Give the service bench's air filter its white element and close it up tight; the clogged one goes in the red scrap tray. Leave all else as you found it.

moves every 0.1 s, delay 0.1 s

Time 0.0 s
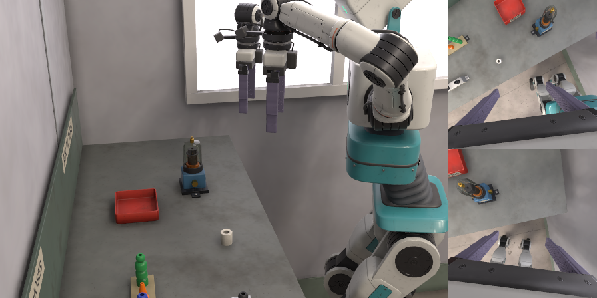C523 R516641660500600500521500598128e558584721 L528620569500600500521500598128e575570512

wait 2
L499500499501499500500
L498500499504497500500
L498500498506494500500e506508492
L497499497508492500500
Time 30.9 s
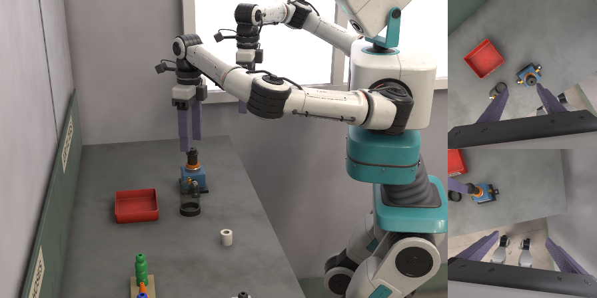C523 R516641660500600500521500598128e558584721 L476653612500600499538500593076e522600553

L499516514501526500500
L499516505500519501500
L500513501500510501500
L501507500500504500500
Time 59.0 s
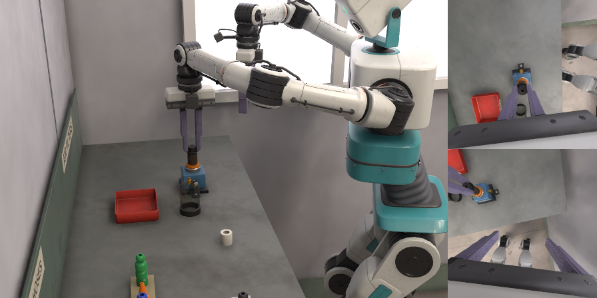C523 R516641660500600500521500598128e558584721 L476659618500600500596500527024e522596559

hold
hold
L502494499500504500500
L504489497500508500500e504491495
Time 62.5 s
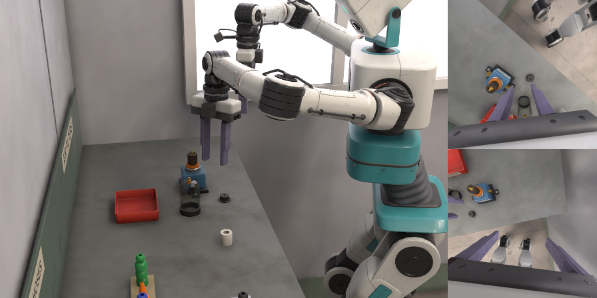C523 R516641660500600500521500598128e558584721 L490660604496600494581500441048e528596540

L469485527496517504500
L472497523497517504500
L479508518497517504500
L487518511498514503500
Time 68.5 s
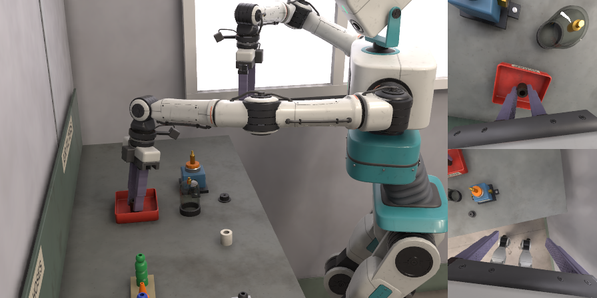C523 R516641660500600500521500598128e558584721 L439685582485598491553500415035e519613562

hold
L500496500
L500488500
L502479499500500499500
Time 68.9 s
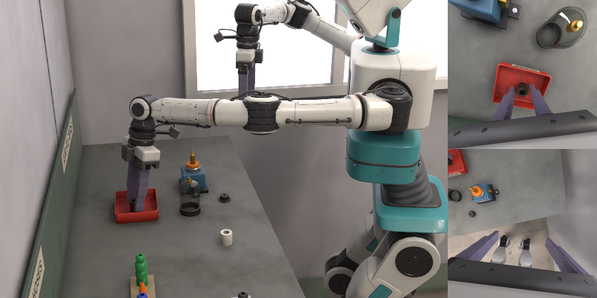C523 R516641660500600500521500598128e558584721 L439683582485598491553500415040e519613562

L505471497
L511469493501500499500
L521472487502500498500
L530478480502500497500e515481456
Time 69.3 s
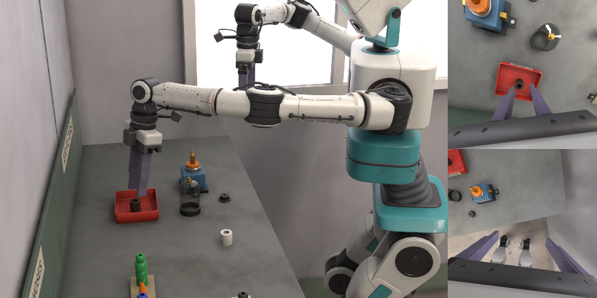C523 R516641660500600500521500598128e558584721 L443671580486599492553500415040e520607558

L537483476502500497500e519485451
L542489474502500497500
L543494473502500496500
L543498473502500496500
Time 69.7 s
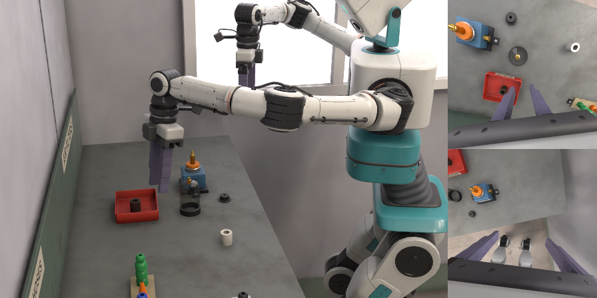C523 R516641660500600500521500598128e558584722 L459664569490599494553501415040e528601536

L543500473502500496500
L544502472502500496500
L544505472502499496500
L543508473502500496500
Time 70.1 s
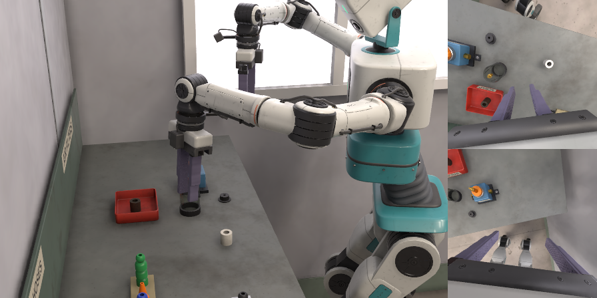C523 R516641660500600500521500598128e558584722 L478664557494600497553501415040e541603518

L541510474501500496500
L537512476501500496500
L530513481501500497500
L520513488501500498500
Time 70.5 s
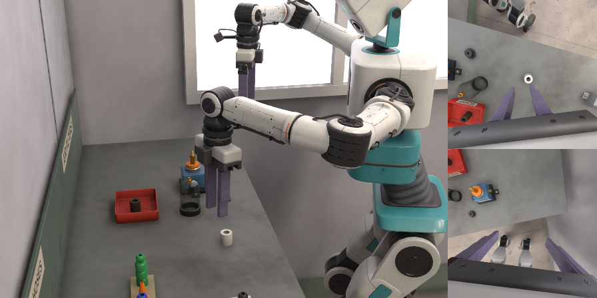C523 R516641660500600500521500598128e558584722 L495669546498600499553500415040e556608505

L509512494501500498500
L502509498
hold
hold
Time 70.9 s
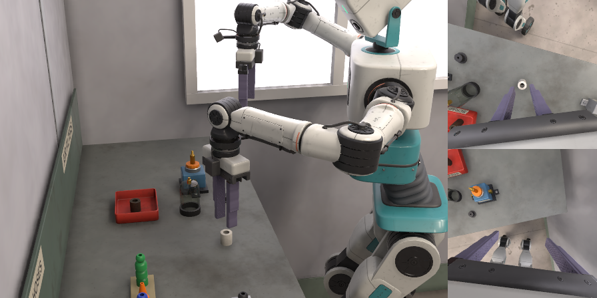C523 R516641660500600500521500598128e558584722 L498673543500600500553500415040e561611502

hold
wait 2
L501506501500500500510
L501514501
L501522501
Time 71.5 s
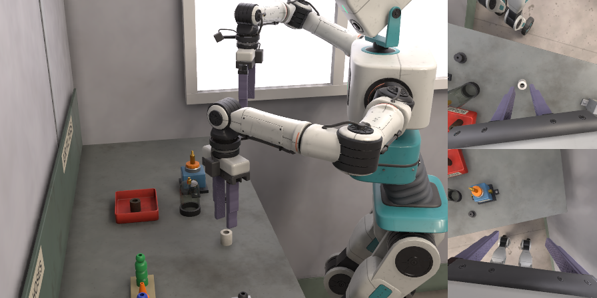C523 R516641660500600500521500598128e558584721 L498674544500600500553500415040e561611502

L501526500
L500521500
L500513500
L500506500
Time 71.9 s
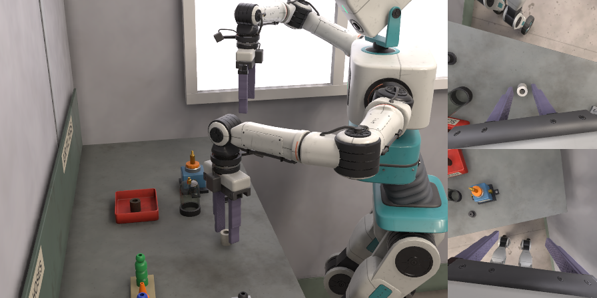C523 R516641660500600500521500598128e558584721 L499684544500600500553500415050e561613502

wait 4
L500500500500500500473
hold
hold
hold
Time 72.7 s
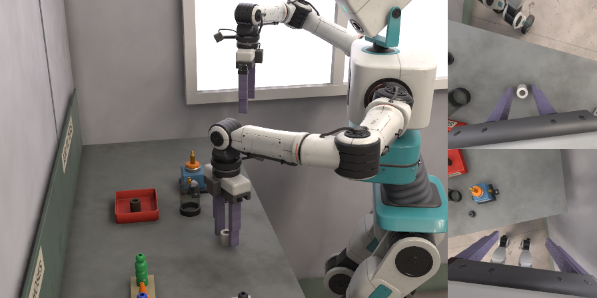C523 R516641660500600500521500598128e558584721 L499686544500600500553500415050e561613502

hold
hold
L500495501
L499487501
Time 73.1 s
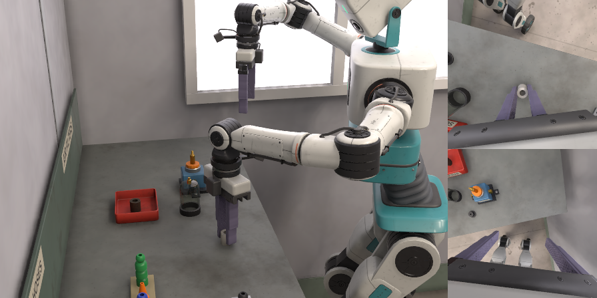C523 R516641660500600500521500598128e558584721 L499686544500600500553500415027e561613502

L497477507e496492503
L495467517e488488507
L492464527e479486513
L489467535e473485518
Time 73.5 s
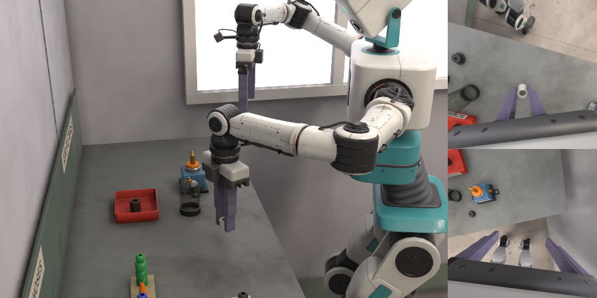C523 R516641660500600500521500598128e558584721 L498676547500600500553500415027e559610503

L486471541e471483522
L486475544
L485478546
L485481547
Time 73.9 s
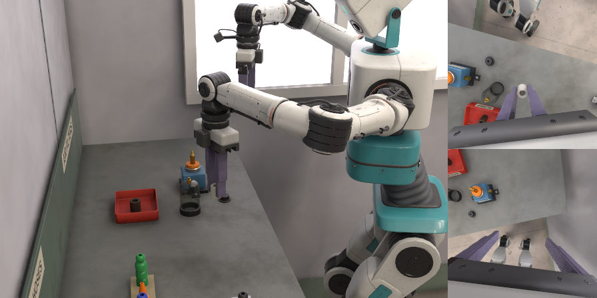C523 R516641660500600500521500598128e558584721 L492663565500600500553500415027e546603513

L485483547
L484485548
L484487549
L484489549
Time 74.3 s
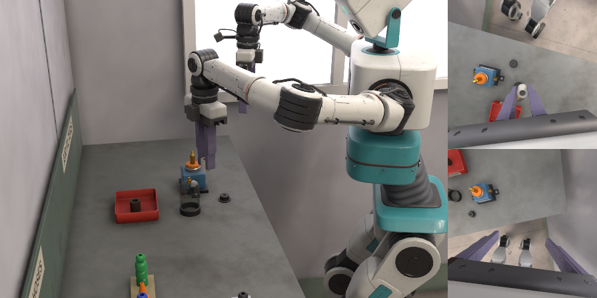C523 R516641660500600500521500598128e558584721 L486655586501600500553499415027e534597529

L485492549
L485495549
L486500543
L489506533
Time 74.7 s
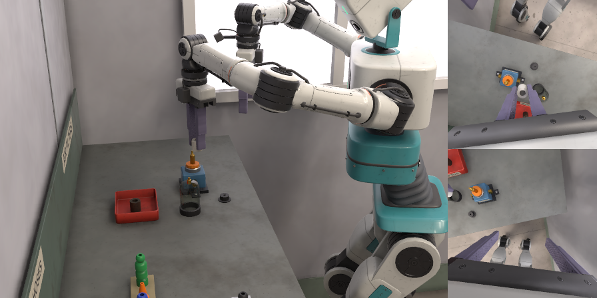C523 R516641660500600500521500598128e558584721 L479651608501600500553499415027e525594550

L493510520
L496511509
L498509502
hold
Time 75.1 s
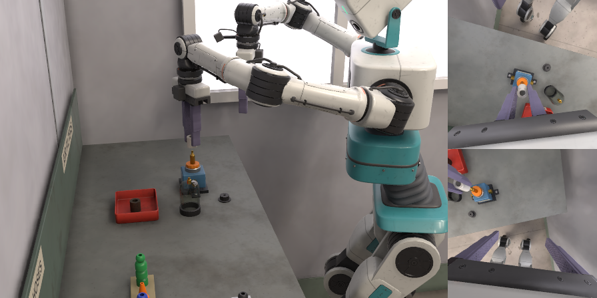C523 R516641660500600500521500598128e558584721 L476655618500600500553500415027e522595559

hold
hold
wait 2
L500505500
L501510500e500501498
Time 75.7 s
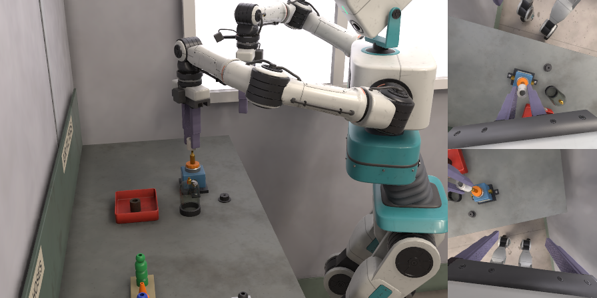C523 R516641660500600500521500598128e558584721 L476656618500600500553500415027e522596559

L501512499
L500509500
L500508500
L500506500
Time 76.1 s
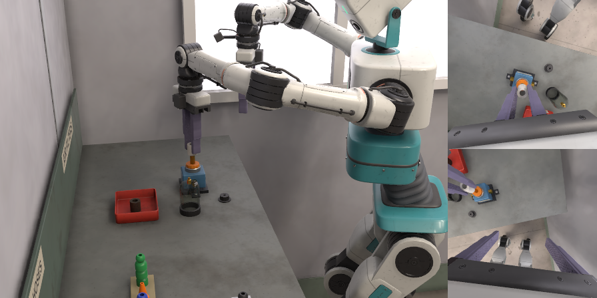C523 R516641660500600500521500598128e558584721 L476660618500600500553500415027e522597558

hold
L500501500
hold
hold
L500505500
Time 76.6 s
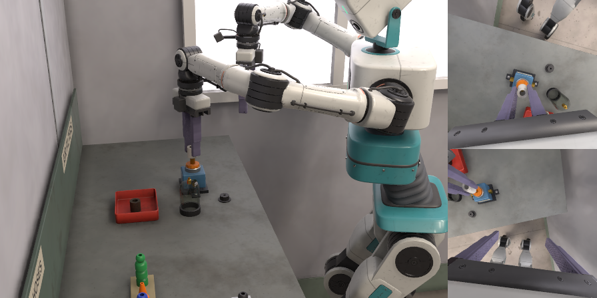C523 R516641660500600500521500598128e558584721 L476662618500600500553500415027e522598558

L500509500
L500511500
L500510500
L500507500
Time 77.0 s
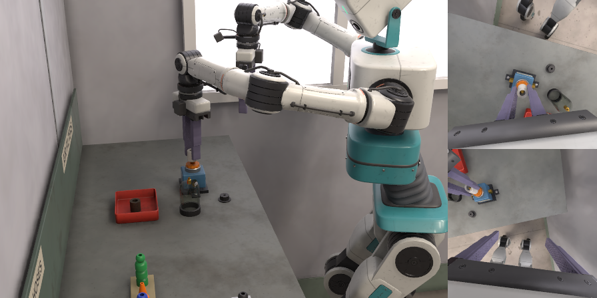C523 R516641660500600500521500598128e558584721 L476665618500600500553500415027e521599558

L500505500
hold
hold
L500502500500500500523
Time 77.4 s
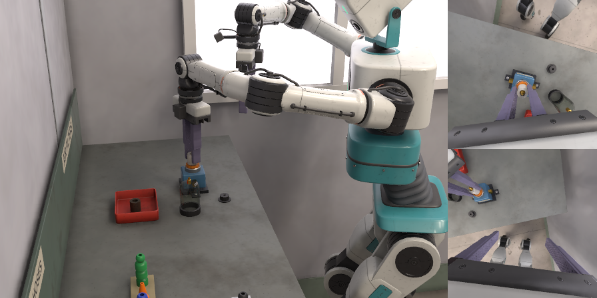C523 R516641660500600500521500598128e558584721 L476667618500600500553500415027e521600558

hold
hold
hold
hold
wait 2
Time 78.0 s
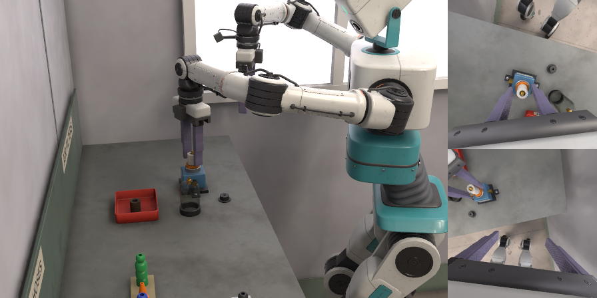C523 R516641660500600500521500598128e558584721 L476668618500600500553500415050e521600558

hold
L500495500500497500500
L500486500500491500500
L501479500500486500500
L502476499500482500500
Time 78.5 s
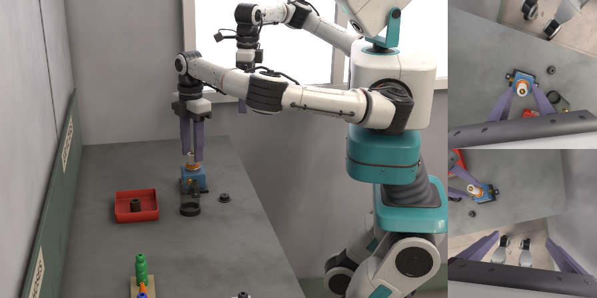C523 R516641660500600500521500598128e558584721 L476664618500600500561500420050e521599558

L507479493500480500500
L517486485500480500500
L526496476500481500500
L533507470500480500500
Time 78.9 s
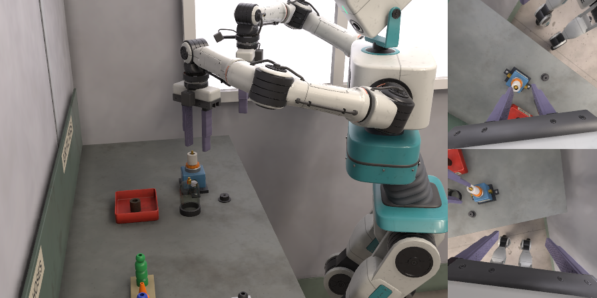C523 R516641660500600500521500598128e558584721 L481656613499600500581501442050e524594553

L535520469500480499500
L531530472500480499500
L523537479500480499500e511511474
L515540487500480499500e506511485
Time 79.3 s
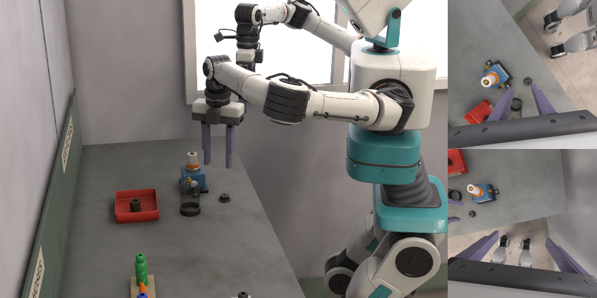C523 R516641660500600500521500598128e558584721 L495666600499600500595501469050e530597535

L508535494500484499500
L503524498500490499500
L500513499500495499500
hold
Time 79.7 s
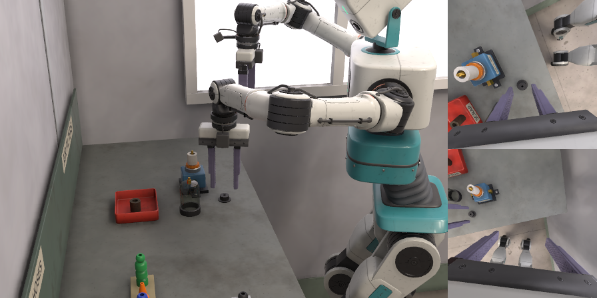C523 R516641660500600500521500598128e558584721 L498679598500600500599500489050e531601531

hold
L500500501
hold
L500500500
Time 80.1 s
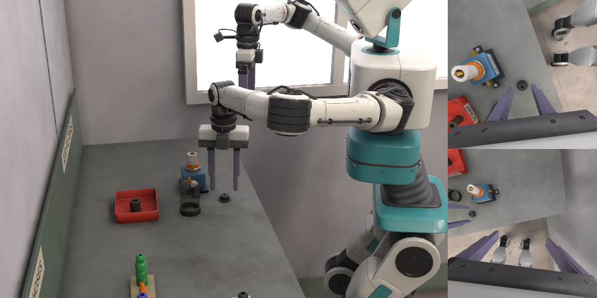C523 R516641660500600500521500598128e558584721 L498679598500600500600500490050e531602531

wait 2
L500508500500498500500
L500516501500496500500
L500518501500496500500
L500514500500496501500
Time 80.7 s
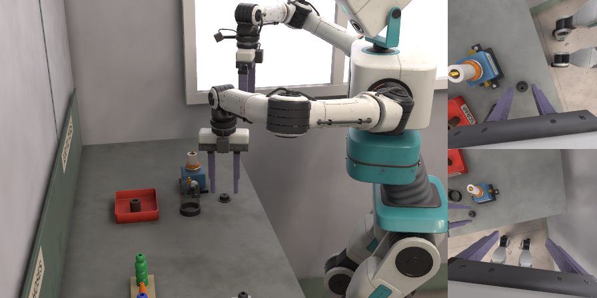C523 R516641660500600500521500598128e558584721 L498683598501600500600499493050e531603531

L501508499
hold
L500500500
hold
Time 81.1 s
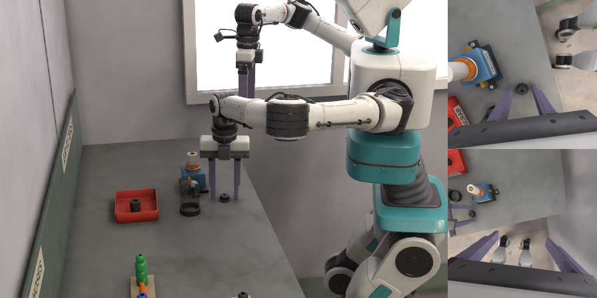C523 R516641660500600500521500598128e558584721 L498687598500600500600500496050e530605531

hold
L500500500500500500460
L500500500500500500460
L500500500500500500460
L500500500500500500460
L500500500500500500473
hold
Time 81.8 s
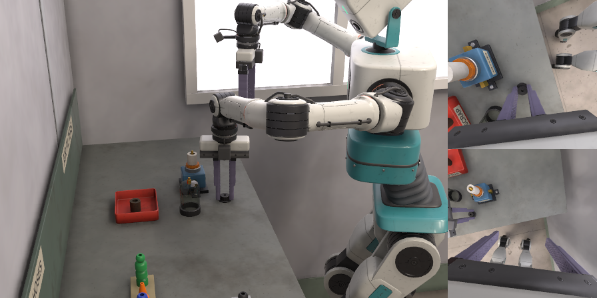C523 R516641660500600500521500598128e558584721 L498687598500600500600500496025e530605531

L499496501500499500500
L499488501500496500500
L498477501500494500500
L496465503500492500500
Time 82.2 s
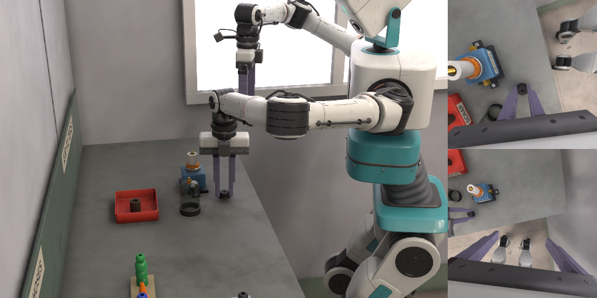C523 R516641660500600500521500598128e558584721 L498683598500600500600500500024e530604531

L492458507500491499500
L487457512499491499500
L480461518499492500500e492480525
L475466522500492500500e490482531
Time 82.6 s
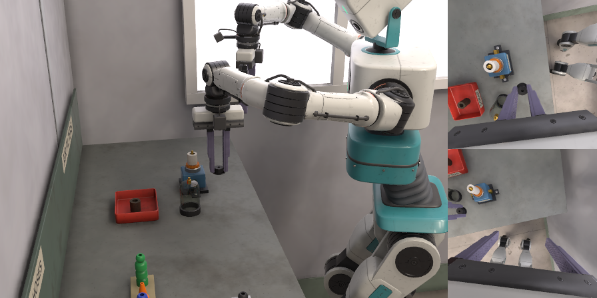C523 R516641660500600500521500598128e558584721 L493665602500600500599500514024e530597535

L471473525500491500500
L469482527500491501500
L472491524500491501500
L479499518500491501500
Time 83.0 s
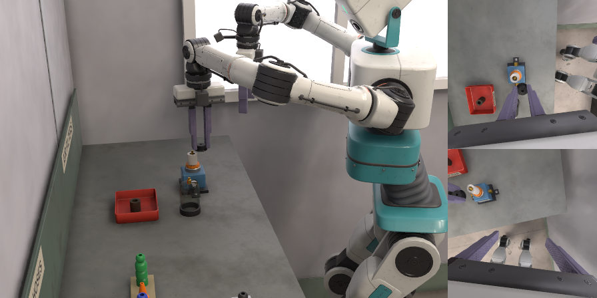C523 R516641660500600500521500598128e558584721 L481655614501600500596499527024e525592551

L486504511500493501500
L493508505500496501500
L498507501501498501500
hold
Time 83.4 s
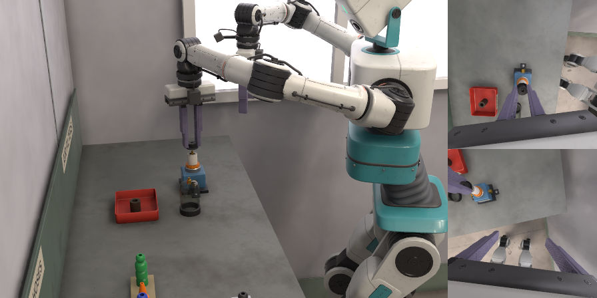C523 R516641660500600500521500598128e558584721 L476657618500600500594500535024e523593560

hold
hold
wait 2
L500503500
L500505500
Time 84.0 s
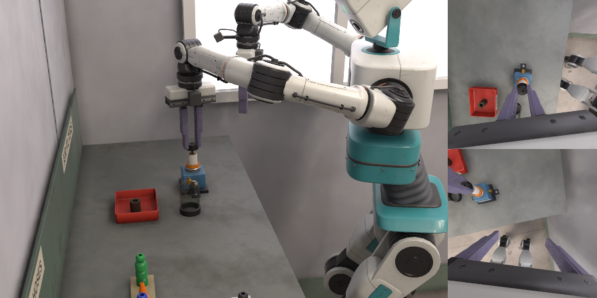C523 R516641660500600500521500598128e558584721 L476657618500600500593500536024e523593559

L500506499
L500505499
L500505500
L500504500
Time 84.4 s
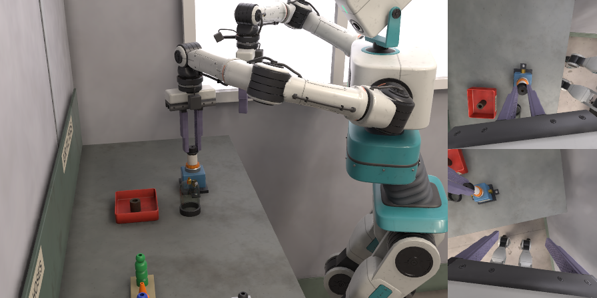C523 R516641660500600500521500598128e558584721 L476659618500600500593500536024e523594558

hold
hold
L500502500499523500500
L500502500499546500500
L500502500500554500500
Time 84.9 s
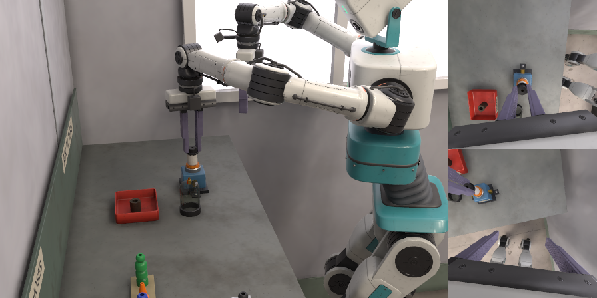C523 R516641660500600500521500598128e558584721 L476660618500600500597500522024e522595559

L499502500500555500500
L499502500500556500500
L499502500500556500500
L499502500500555500500
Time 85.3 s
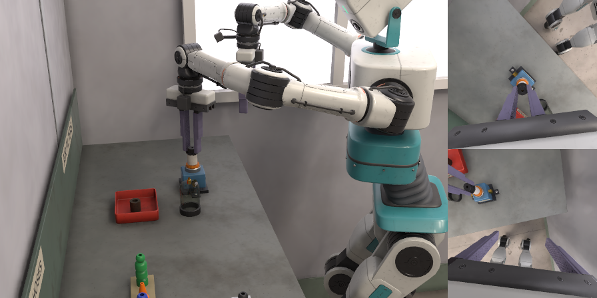C523 R516641660500600500521500598128e558584721 L476660618500600500583500444024e522597558

L499502500500555500500
L499502500500556500500
L499502500500556500500
L499502500500555500500e500501500
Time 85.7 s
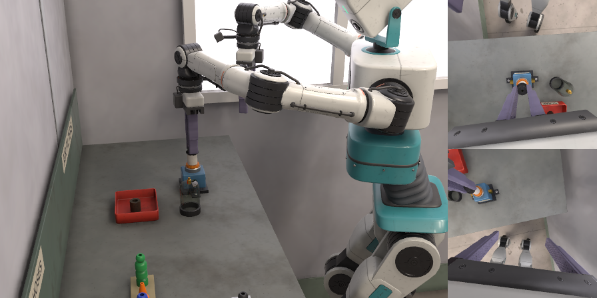C523 R516641660500600500521500598128e558584721 L476660618500600500513500401024e521599558

L499502500500555500500
L499502500500555500500
L499502501500555500500
L499502501500556500500
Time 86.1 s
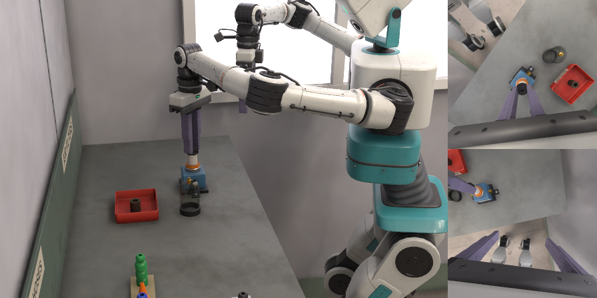C523 R516641660500600500521500598128e558584721 L476660618500600500436500423024e521600558

L499502501500556500500
L500502501500555500500
L500502501500555500500
L500502501500556500500
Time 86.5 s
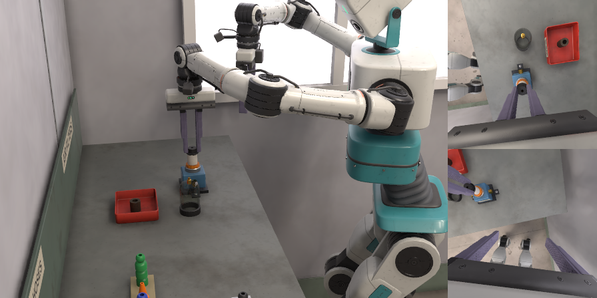C523 R516641660500600500521500598128e558584721 L476660618500600500400500496024e521601558

L500502501500556500500
L500502501500556500500
L500502500500556500500
L500502500500555500500e501499498
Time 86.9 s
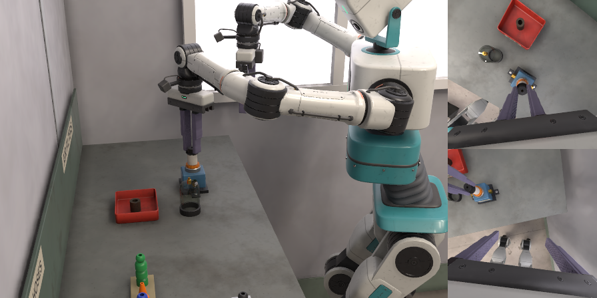C523 R516641660500600500521500598128e558584721 L476660618500600500430500572024e521603559

L500502500500555500500
L500502500500556500500
L500502500500556500500
L500502500500555500500
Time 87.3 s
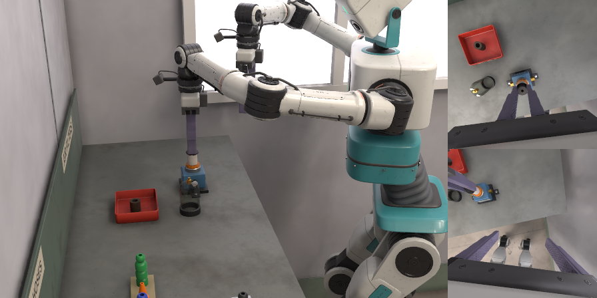C523 R516641660500600500521500598128e558584721 L476660618500600500507500600024e521603558

L500502500500551500500
L500502500500532500500
L500502500500512500500
hold
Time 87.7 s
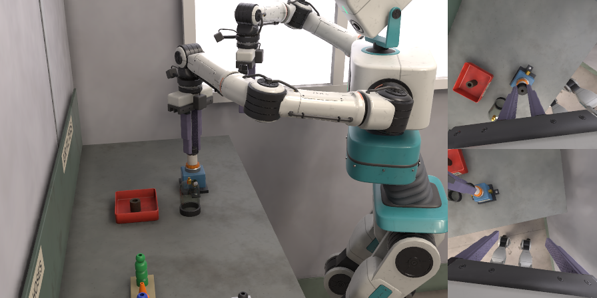C523 R516641660500600500521500598128e558584721 L476660618500600500568500573024e520604558

hold
L500502500500500500516
hold
hold
hold
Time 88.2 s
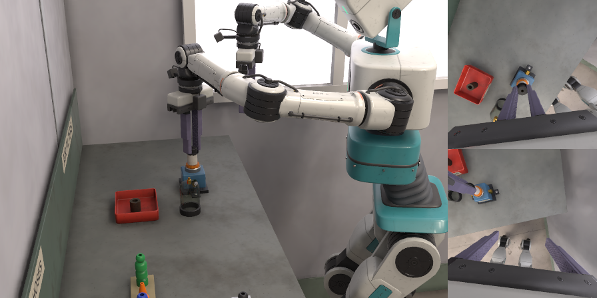C523 R516641660500600500521500598128e558584721 L476660618500600500570500572028e520604558

hold
hold
L500499500500496500500
L500499500500477500500
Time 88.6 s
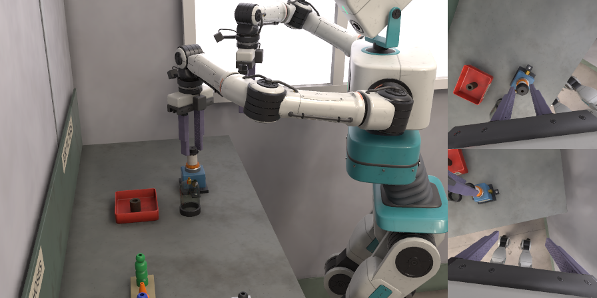C523 R516641660500600500521500598128e558584721 L476661618500600500569500572040e520604558

L500499500500456500500
L500499501500447500500
L500499501501446500500
L500500500501446500500
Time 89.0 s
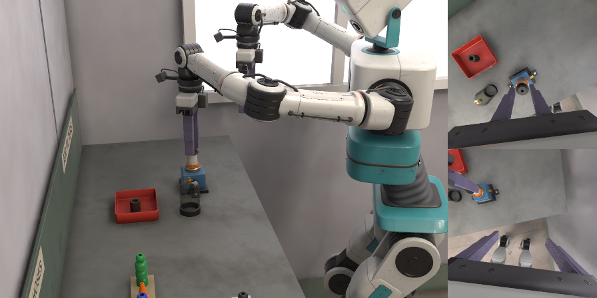C523 R516641660500600500521500598128e558584721 L476660618500600500511500599040e520603559

L500500499500445500500e501496499
L500500500500445500500
L500500500500445500500
L500500500500445500500
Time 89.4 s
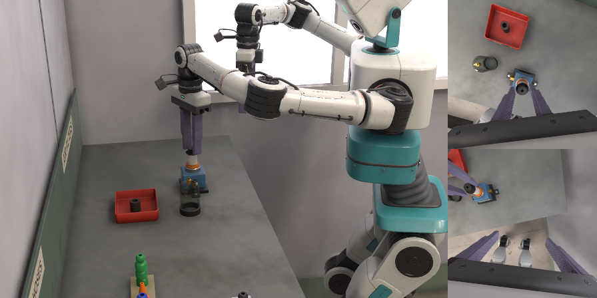C523 R516641660500600500521500598128e558584721 L476660618500600500434500575040e521602558

L500500500500445500500
L500500500501445500500
L500500500501445500500e501494499
L500500500500446500500
